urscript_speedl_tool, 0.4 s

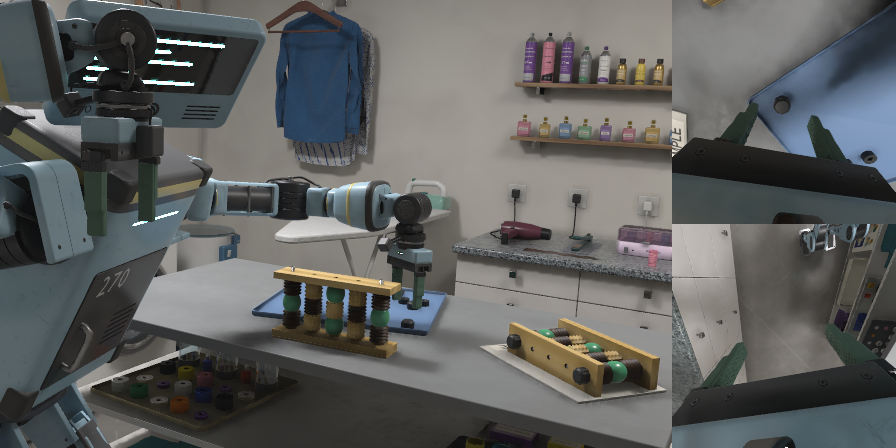R -250 145 900, 0 100 0, 22 0 97, 110. L 180 426 1670, -1 100 -1, -50 1 87, 70. Base. Camera 1338, 1 15 99, 100 -4 0

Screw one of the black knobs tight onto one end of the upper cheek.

speedl(in_tool([0.000, 0.000, 0.000, 0.00, 0.00, 0.00]), a=5) # right
rq_move(0) # right
speedl(in_tool([-0.005, 0.000, 0.030, 0.00, 0.00, 0.00]), a=5) # left
rq_move(93) # left
set_base([0.000, 0.000, 0.000])
